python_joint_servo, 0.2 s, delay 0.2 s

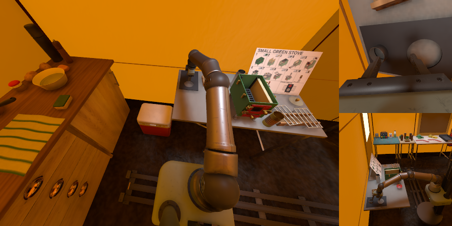R joints 0 67 23 43 -29 53 109, 825 97 51, 35 0 -94, -94 1 -35, 71. Torso joints 387. Base. Camera 4 159 667, 56 8 -82, 13 -99 0
arm.servo_j([0.005, 1.167, 0.398, 0.758, -0.500, 0.929, 1.911])
arm.gripper.move(0.071)
torso.move(0.387)
base.move(0.000, 0.000, 0.000)

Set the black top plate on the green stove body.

arm.servo_j([-0.001, 1.216, 0.391, 0.726, -0.495, 0.907, 1.902])
